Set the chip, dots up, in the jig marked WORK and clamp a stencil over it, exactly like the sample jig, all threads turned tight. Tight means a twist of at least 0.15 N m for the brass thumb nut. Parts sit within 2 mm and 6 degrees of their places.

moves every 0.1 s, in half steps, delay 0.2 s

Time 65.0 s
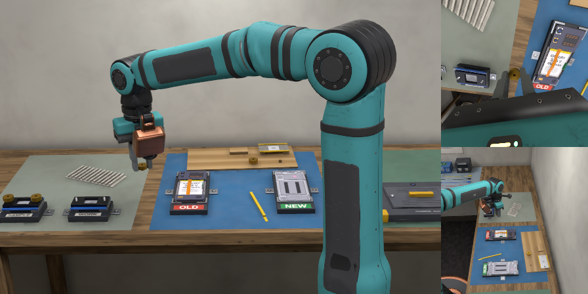C524 R444656571501600501588499548024

R432506444499462502500
R457510464499476501500
R479508482
hold
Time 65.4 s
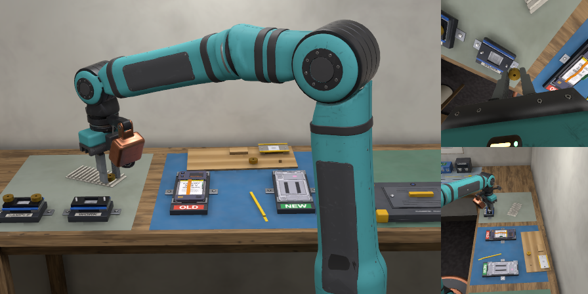C524 R431656561501600501571499570024

hold
hold
R501498499
hold
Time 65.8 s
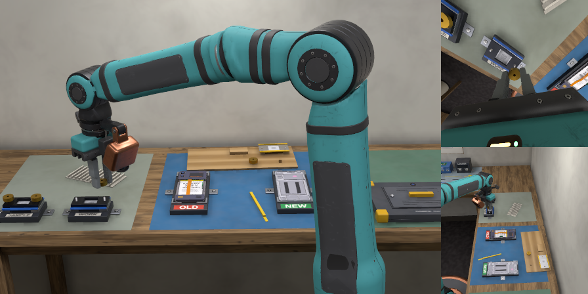C524 R428658558500600500568500574024

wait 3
R506496500
hold
hold
R503498500
hold
hold
